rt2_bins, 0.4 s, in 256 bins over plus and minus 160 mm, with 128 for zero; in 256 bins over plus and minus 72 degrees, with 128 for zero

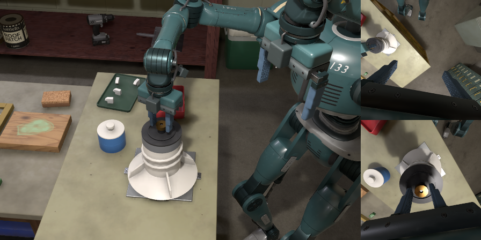R 536 -137 214, 0 1 -100, -49 87 1, 40. L 463 198 532, 0 0 -100, 0 100 0, 110. Base. Camera 924 593 1002, -38 -62 -68, -86 51 1

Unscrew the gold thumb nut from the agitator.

0 127 127 128 128 129 81 162 128 128 128 128 128 128 0 128 128 128
